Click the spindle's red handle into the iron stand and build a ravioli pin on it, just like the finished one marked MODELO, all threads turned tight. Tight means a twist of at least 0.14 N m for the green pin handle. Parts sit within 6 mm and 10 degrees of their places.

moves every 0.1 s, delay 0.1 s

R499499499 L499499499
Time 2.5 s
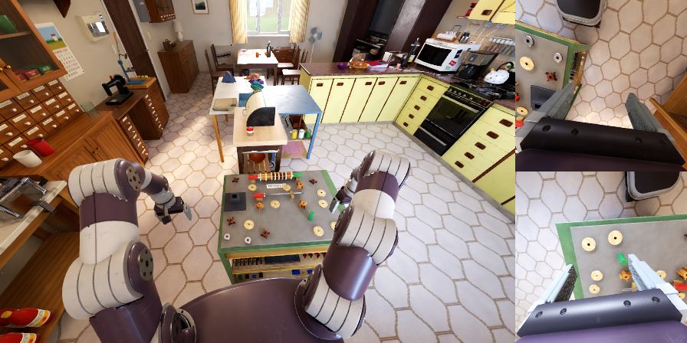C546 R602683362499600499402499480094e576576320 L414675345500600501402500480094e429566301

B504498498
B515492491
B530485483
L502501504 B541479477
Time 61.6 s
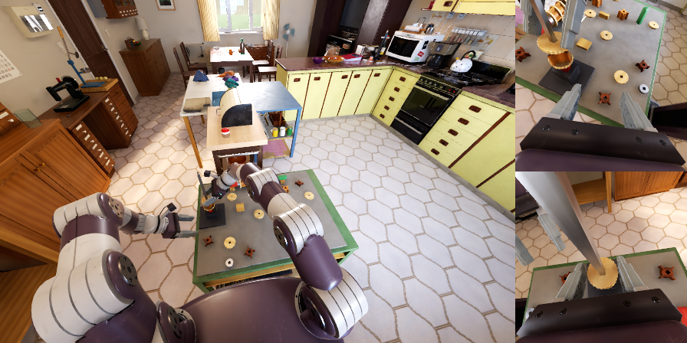C546 R436681373430570485479500598056e506603331 L431683341565569532545500411071e415584293

hold
hold
R501498499
hold
hold
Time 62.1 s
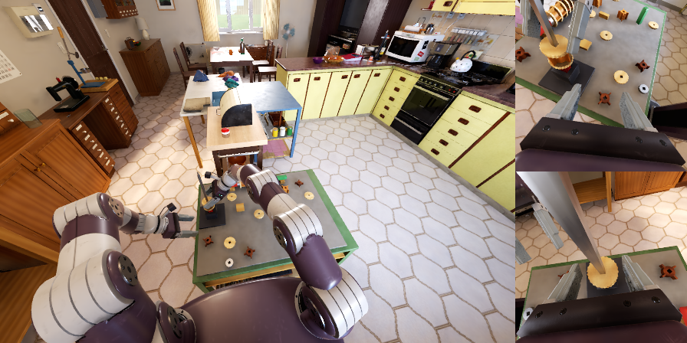C546 R436681373430570485479500598073e505603331 L431683341565569532545500411071e414584293

R505497500
R511496501
R520495503500501500500
R528495506500502500500
R537497510500504500500
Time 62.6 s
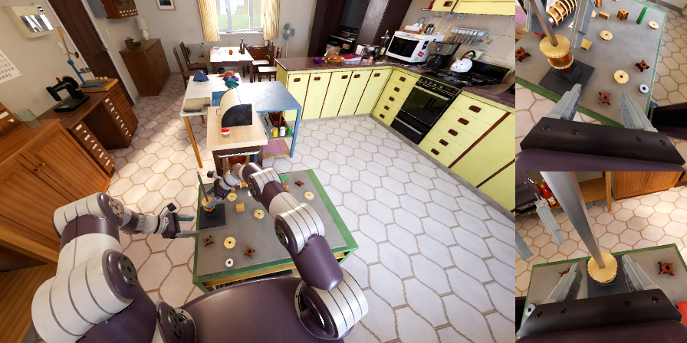C546 R442680375430570486480500598073e510600332 L431683341565569532545500411071e414584293

R544500514500507500500
R549504517500510500500
R551508520500513500500
R553512523500515499500
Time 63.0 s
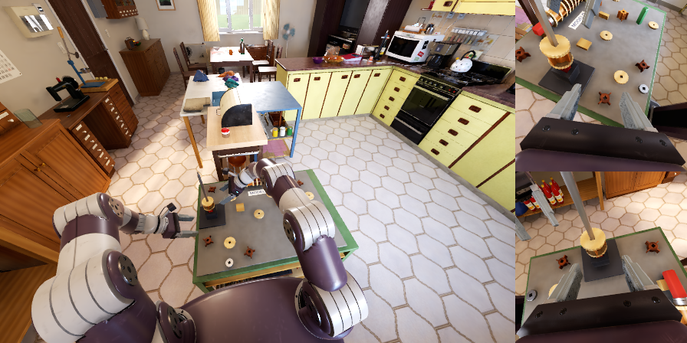C546 R460681381428569494491500600073e521597334 L431683341565569532545500411071e414584293

R554513524500516499500
R554513524500517500500
R554514523501517500500
R554514523500517499500
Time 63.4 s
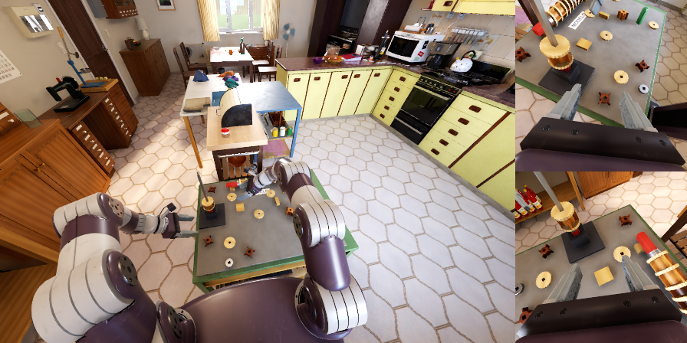C546 R483687392429569511515500599073e533598336 L431683341565569532545500411071e414584293

R554514524500517499500
R554513524500517500500
R555514523500518500500
R555513524501518499500
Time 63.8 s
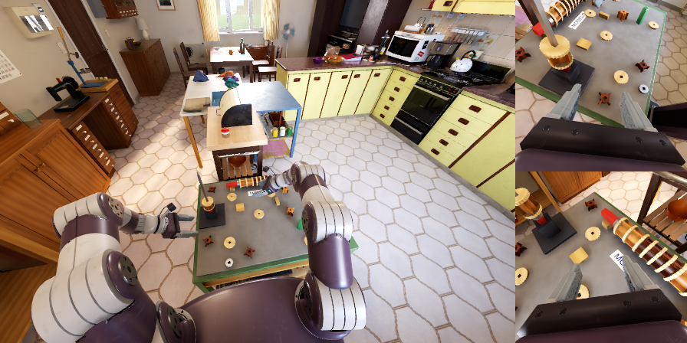C546 R506693402434570528539501592073e545603338 L431683341565569532545500411071e414584293

R554514524501517499497
R555513524500517499500
R552513522500517500500
R546511520501515500500
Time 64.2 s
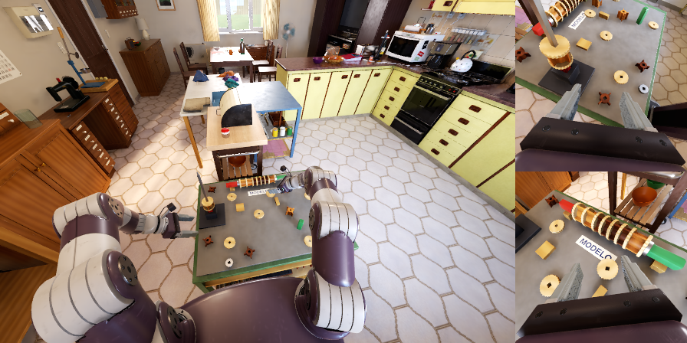C546 R528699412443570543561501580070e555611338 L431683341565569532545500411071e414584293

R539509516501512499500
R528506512500509499500
R517504508500506499500
R508501503
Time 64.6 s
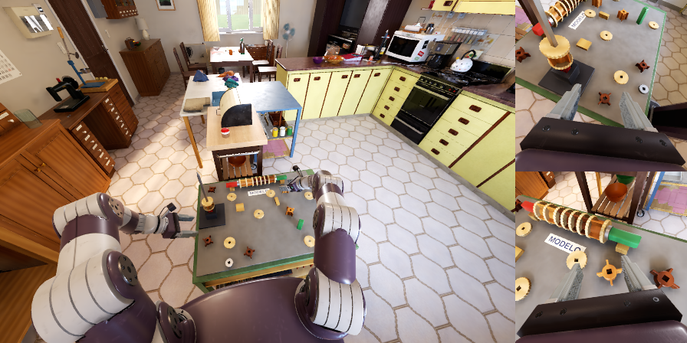C546 R543703418451570551572500569070e560616338 L431683341565569532545500411071e414584293

R502499500501501500500
hold
hold
hold
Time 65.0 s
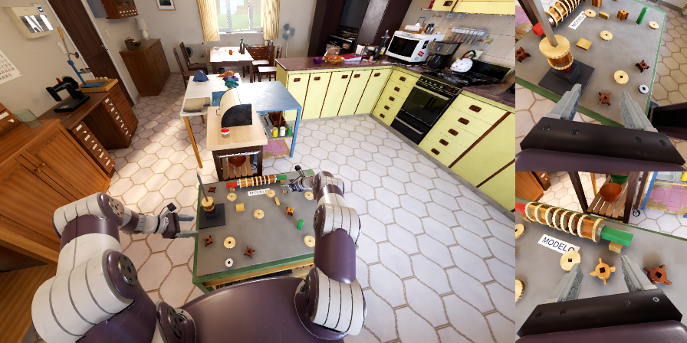C546 R544703419452570553573500568070e560616338 L431683341565569532545500411071e414584293

hold
R499499499
R498499499
hold
hold
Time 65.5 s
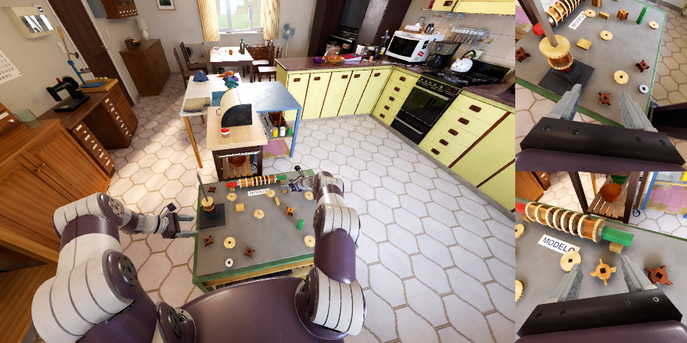C546 R544703419452570553573500568070e560616338 L431683341565569532545500411071e414584293

hold
R499504500500499500500
R497510501500498500500
R496516502500497500500
R496517502500496500500
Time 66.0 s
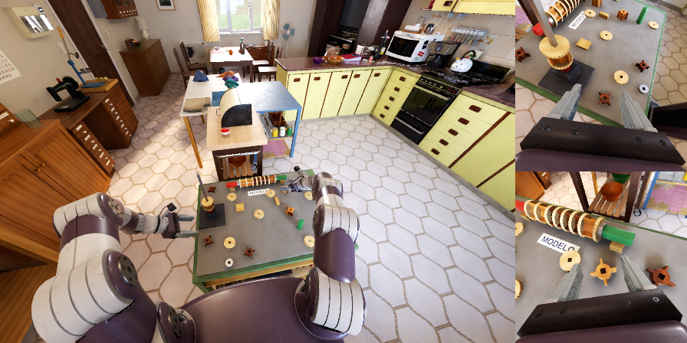C546 R543706420450570552572500569070e560622339 L431683341565569532545500411071e414584293

R498514501
R499508500
R500503499
R500500499
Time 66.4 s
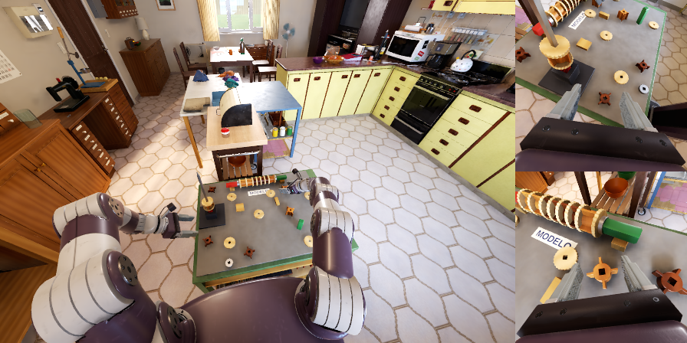C546 R542712420449570550570500572070e560628339 L431683341565569532545500411071e414584293

hold
R500498499500500500477
hold
hold
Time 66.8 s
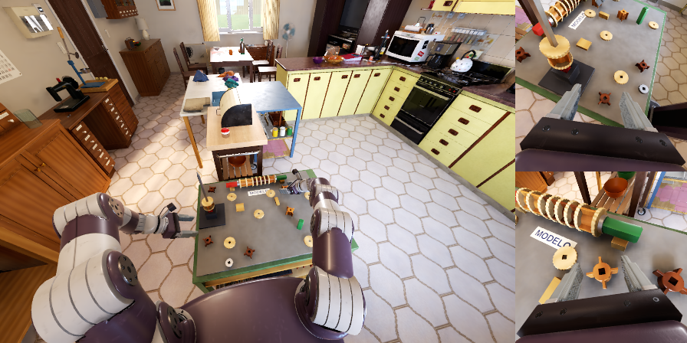C546 R542712420449570550570500572056e560628339 L431683341565569532545500411071e414584293

R500499499
hold
R500499499500500500493
R500499499500500500504
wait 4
R499494499 L502503499500504500500
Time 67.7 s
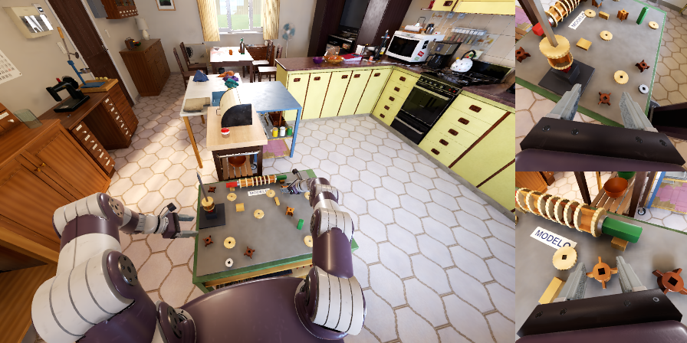C546 R542712421449570550570500572054e560628339 L431683341565569532545500411071e414584293

R498488498 L505509498500509500500
R493479496500498500500 L508516497500515500500
R487473493500496500500 L510522496500520500500
R478466488500493500500 L513529495500527500500
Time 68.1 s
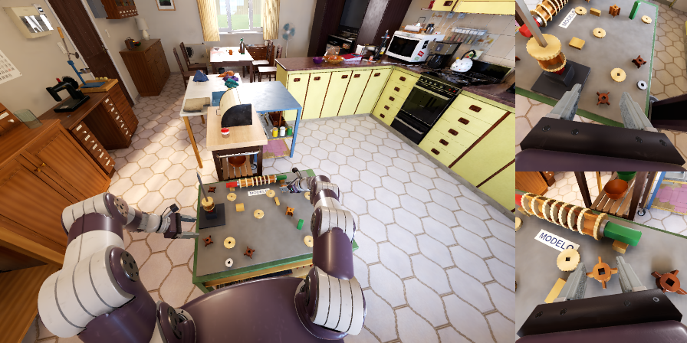C546 R540706420448570549569500573054e559619339 L433688340569569521529499404071e413591298

R470461484500491500500 L514533495501530500500
R462459480499489500500 L513531495501528500500
R457458477499487500500 L511526495500524500500
R455459475500486501500 L507518496500517501500
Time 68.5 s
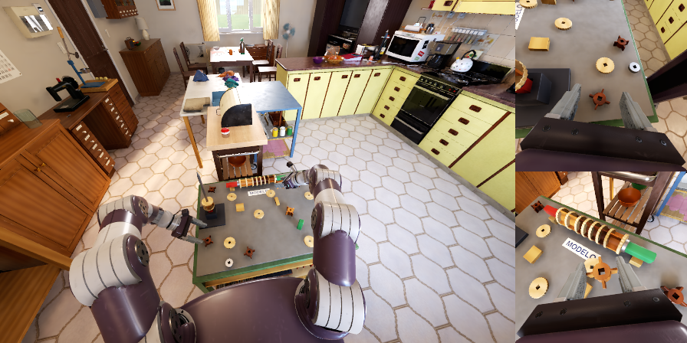C546 R527691413443570542559499581054e552601337 L439701339572569491488500401071e416607308

R454459475500486501500 L505512497500511501500
R453459474499486501500
R453460475499486500500 L501501499501501500500
R453460475500486500500
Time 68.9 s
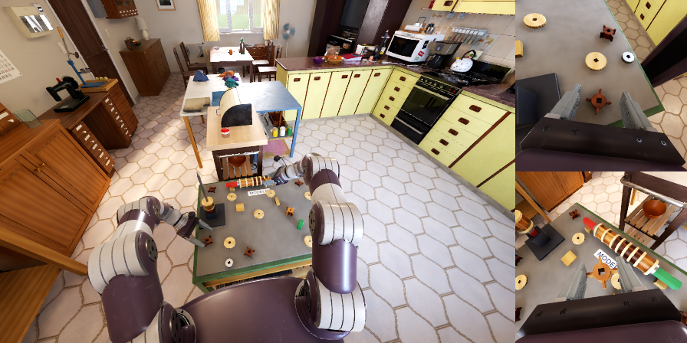C546 R508674403436570531543500590054e543586332 L441706338570569481474499403071e418611310

R453459475500486501500 L500499499500500500500
R454459475500486501500
R455459476500486500500
R455460475499487500500e479477490 Le500501499
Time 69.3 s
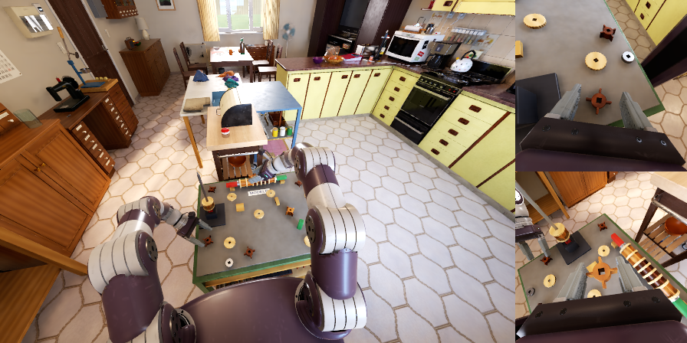C546 R489658393431570518525499597054e534575326 L441706338570569481474499403071e418611310

R455460476499487501500
R455460475500486501500
R455460475500486500500
R456460475500487500500
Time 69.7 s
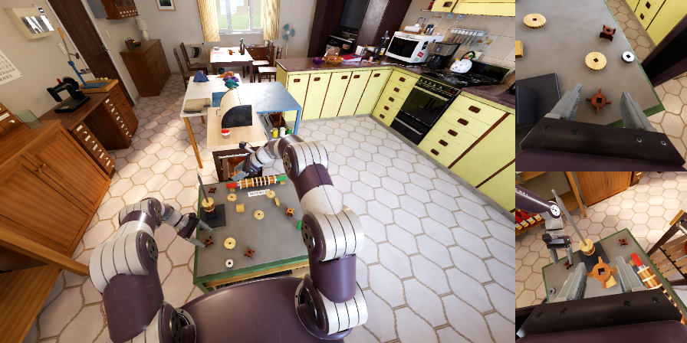C546 R470643383429570504506500600054e526568321 L441708338570569481474499403071e418613310

R458461476500487501500
R464465479500489501500
R470471483500491501500
R479480488500493501500
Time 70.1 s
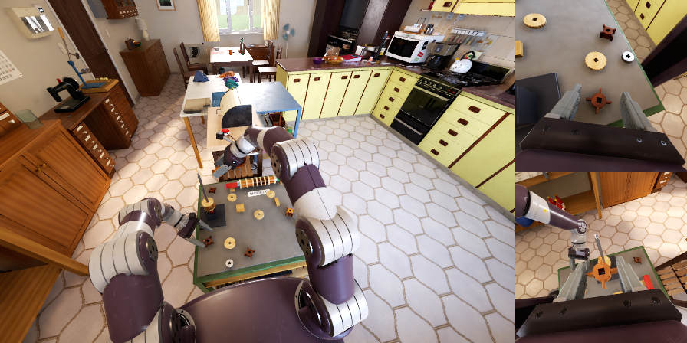C546 R453628375429570492489500599054e519565318 L441708338570569481474499403071e418613310

R487487492
R494492495500498500500
hold
hold
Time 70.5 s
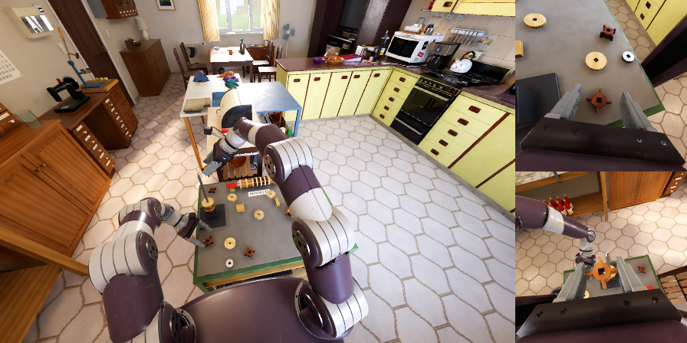C546 R448623372430570488484500599054e518565318 L441708338570569481474499403071e418613310

hold
hold
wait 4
R503499499
hold
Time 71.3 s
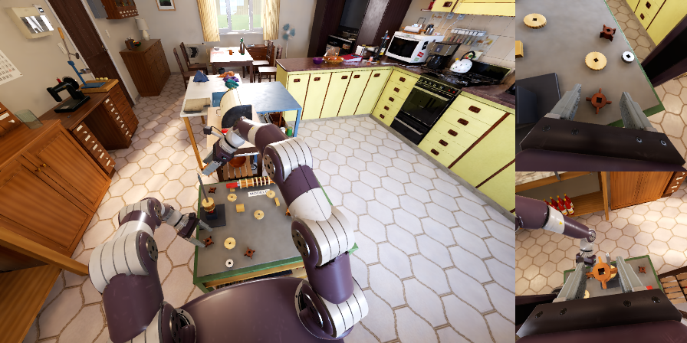C546 R448623372430570488483500599054e518565318 L441708338570569481474499403071e418613310

hold
hold
R496499499
R491500500
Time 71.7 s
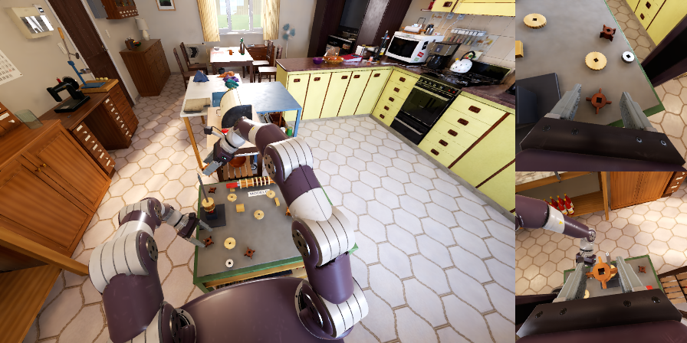C546 R448623372430570488484500599054e517566318 L441708338570569481474499403071e418613310

R483500501
R476500502
R476502502500500501500
R481504502
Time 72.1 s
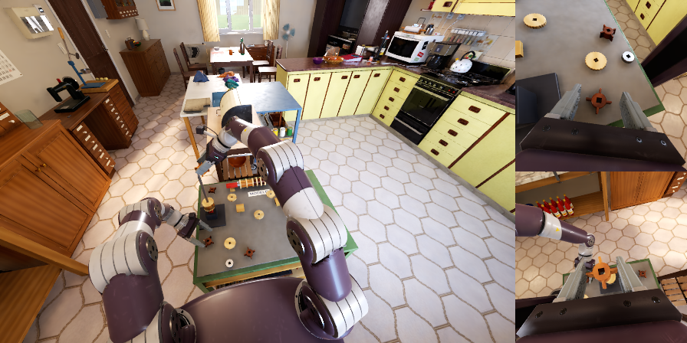C546 R439624373430570488483500599054e512570320 L441708338570569481474499403071e418613310

R490505501
R497507499
R501506498
R502504498
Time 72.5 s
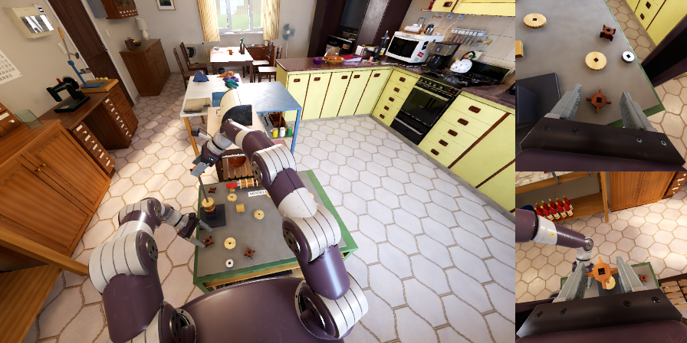C546 R436627373429570488483500599054e510573321 L441708338570569481474499403071e418613310

R501502499
hold
hold
hold
R502502499
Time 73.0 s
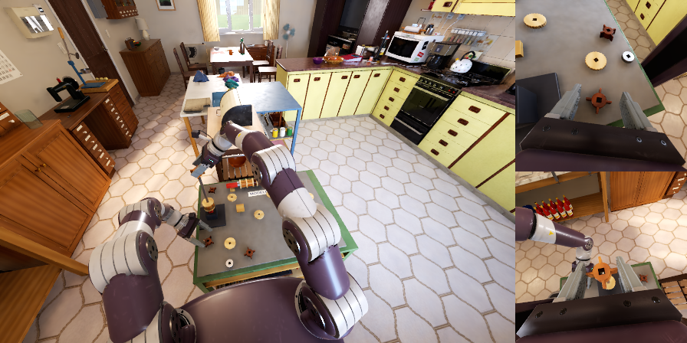C546 R436628373429570488483500599054e510573321 L441708338570569481474499403071e418613310

R501507499
R501517498
R501528498
R502540499
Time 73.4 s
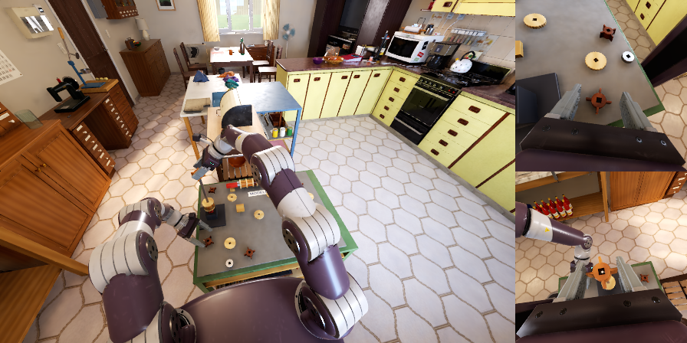C546 R436635373429569488483500599054e510575322 L441708338570569481474500403071e418613310

R502547499
R502551499
R502552498
R502550498
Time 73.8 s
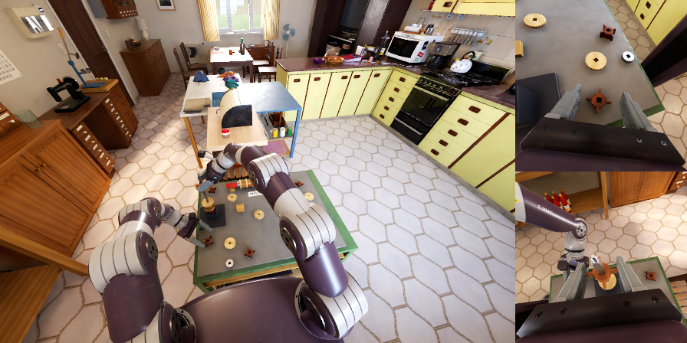C546 R436656373429570488483500599054e508585326 L441708338570569481474500403071e418613310

R502550498
R502542498
R502533498
R502520498
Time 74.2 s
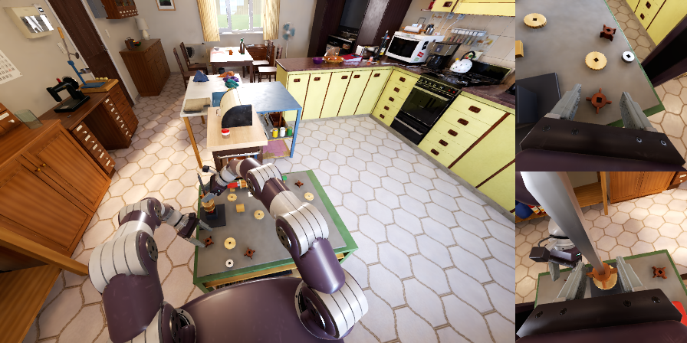C546 R436674373429570488483500599054e506597329 L441708338570569481474499403071e418613310

R502510498500500500517 L501499499
R502503498
R502500499
hold
